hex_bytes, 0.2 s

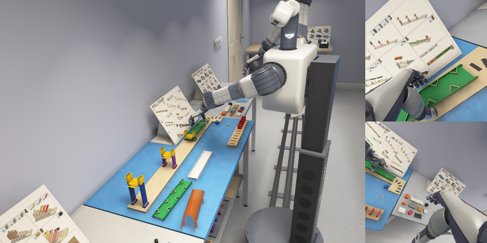R 441 509 1810, 0 100 0, -81 0 58, 96, tips 15 -12 123, 21 106 124, 4 106 125, -13 107 122, -28 104 102. L 40 791 1655, 3 100 5, 89 0 -45, 70, tips 15 -4 124, 21 -89 126, 4 -89 125, -13 -88 121, -27 -89 109. Base. Camera 842, -4 42 91, 100 9 0

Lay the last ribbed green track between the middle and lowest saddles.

8008008008008008000008008008008008008008008008008008008008008008007218446B88168026D649E800800800800800800800800800800800800800800800800800800
